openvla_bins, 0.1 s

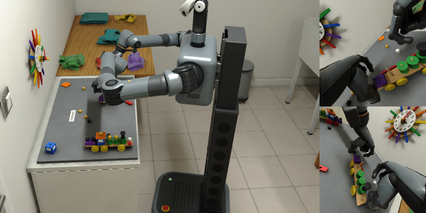R -263 -183 1981, -3 83 56, -85 28 -45, 21, tips 17 20 107, 26 72 109, 6 44 75, -13 40 66. L -307 -69 1874, -2 83 56, 98 12 -14, 21, tips 17 -21 108, 26 -73 109, 6 -44 75, -13 -40 67. Base. Camera 1073, 3 -83 -55

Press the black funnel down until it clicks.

128 128 128 128 128 128 58 128 128 128 128 128 128 128 128 128 128 128 128 123 139 115 128 123 126 56 128 128 128 128 128 128 128 128 128 128 128 128 128 128 128
